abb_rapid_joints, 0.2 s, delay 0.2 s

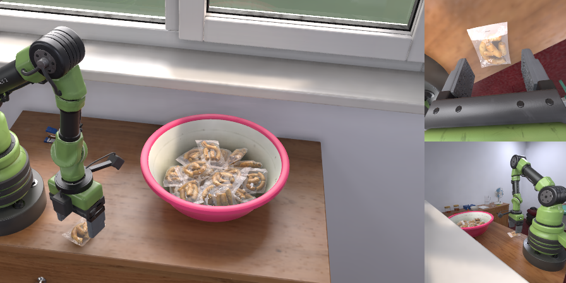R joints 61 48 141 2 -11 -78, 97 -175 49, 0 0 -100, 35 -94 0, 71. Camera -173 -884 846, 51 59 -63, 78 -62 4
MoveAbsJ [61.0,48.2,141.1,2.0,-11.0,-77.8], vmax, fine, tool0;
g_MoveTo 71.4;

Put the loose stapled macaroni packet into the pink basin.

MoveAbsJ [59.1,57.7,138.8,4.4,-19.3,-74.0], vmax, fine, tool0;
